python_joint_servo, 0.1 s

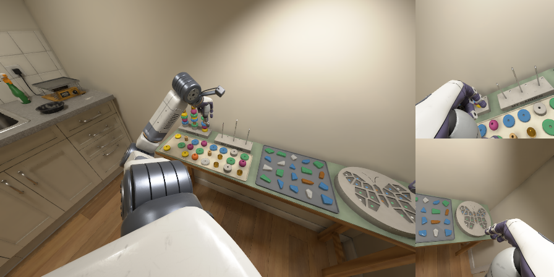R joints 116 15 -78 101 -98 101 -96, 477 31 423, 0 0 -100, 100 0 0, 96, tips 15 -12 123, 21 106 124, 4 106 125, -13 107 122, -28 104 102. L joints -20 55 63 129 52 -105 44, 344 552 271, 17 -5 -98, -67 -74 -8, 34, tips 15 -13 124, 15 -81 125, 6 -44 75, -10 -40 66, -22 -39 59. Torso joints 687. Base. Head 63 40. Camera 89 76 609, 35 68 -64, 89 -46 0
right.servo_j([2.033, 0.265, -1.357, 1.764, -1.714, 1.765, -1.674])
right.gripper.move(0.096)
right.move_thumb(0.015, -0.012, 0.123)
right.move_index(0.021, 0.106, 0.124)
right.move_middle(0.004, 0.106, 0.125)
right.move_ring(-0.013, 0.107, 0.122)
right.move_little(-0.028, 0.104, 0.102)
left.servo_j([-0.352, 0.961, 1.095, 2.254, 0.900, -1.826, 0.769])
left.gripper.move(0.034)
left.move_thumb(0.015, -0.013, 0.124)
left.move_index(0.015, -0.081, 0.125)
left.move_middle(0.006, -0.044, 0.075)
left.move_ring(-0.010, -0.040, 0.066)
left.move_little(-0.022, -0.039, 0.059)
torso.move(0.687)
base.move(0.000, 0.000, 0.000)
head.move(1.094, 0.694)

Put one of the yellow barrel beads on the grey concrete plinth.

right.servo_j([2.034, 0.265, -1.357, 1.763, -1.714, 1.765, -1.675])
left.servo_j([-0.448, 0.851, 1.112, 2.298, 0.772, -1.776, 0.860])
left.move_thumb(0.015, -0.012, 0.125)
left.move_index(0.016, -0.081, 0.125)
left.move_middle(0.006, -0.044, 0.074)
left.move_ring(-0.010, -0.040, 0.065)
left.move_little(-0.021, -0.039, 0.059)
head.move(1.092, 0.693)
